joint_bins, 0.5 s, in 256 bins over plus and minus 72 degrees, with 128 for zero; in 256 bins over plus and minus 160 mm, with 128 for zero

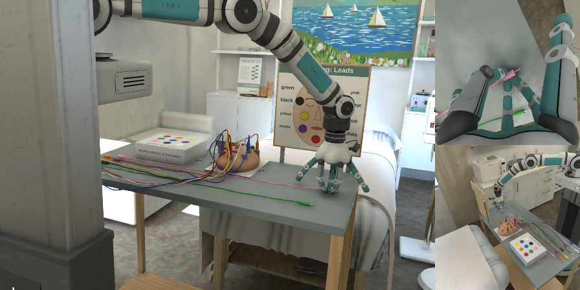R joints 44 82 49 0 49 135, 554 -475 15, 0 0 -100, -100 -1 0, 9, tips 0 -13 146, 102 -33 138, 7 10 146, -7 10 146, -101 -33 138. Torso joints 877. Base. Camera -589 -612 430, 88 40 -25, 41 -91 3

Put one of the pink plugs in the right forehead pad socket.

125 105 154 132 125 129 0 128 130 127 123 129 131 127 126 126 129 126 126 136 130 133 128 128 128 128
